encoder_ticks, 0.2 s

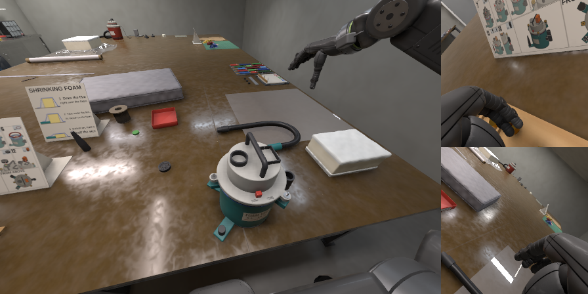R joints 142 69 -115 96 97 -61 17, 551 -347 420, 25 6 -97, 95 20 26, 81, tips 13 -10 103, 18 89 104, 3 90 105, -11 90 102, -24 88 86. L joints 96 82 -122 55 78 -40 48, 427 750 71, 0 1 -100, -50 -87 0, 36, tips 13 -15 104, 20 -64 105, 5 -63 105, -8 -34 56, -18 -33 50. Torso joints 752. Base. Head -11 43. Camera 137 -17 567, 72 -14 -68, -19 -98 0
3663,2831,740,3145,3149,1349,2236,81,13,-10,103,18,89,104,3,90,105,-11,90,102,-24,88,86,3136,2981,665,2677,2931,1598,2589,36,13,-15,104,20,-64,105,5,-63,105,-8,-34,56,-18,-33,50,752,0,0,2048,1922,2537

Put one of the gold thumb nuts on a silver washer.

3667,2833,741,3150,3148,1346,2240,81,13,-10,103,18,89,104,3,89,105,-11,90,102,-24,88,86,3137,2985,665,2679,2931,1598,2588,36,13,-14,104,20,-64,105,5,-63,105,-9,-34,56,-18,-33,50,752,0,0,2048,1923,2537
